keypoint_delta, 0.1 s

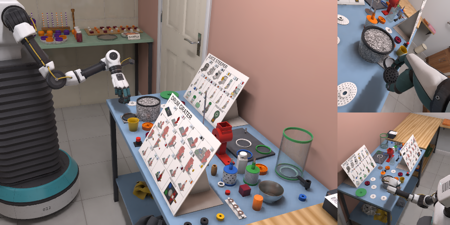R -210 738 1606, 0 100 1, 49 1 -87, 50, tips 15 14 124, 24 80 125, 6 79 125, -10 42 57, -22 41 52. Base. Camera 822, 2 45 89, 100 -4 0

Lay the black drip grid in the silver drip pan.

R521504453506500487493500514t501514498i499492499m500492498r500501499l501499501 B500500500
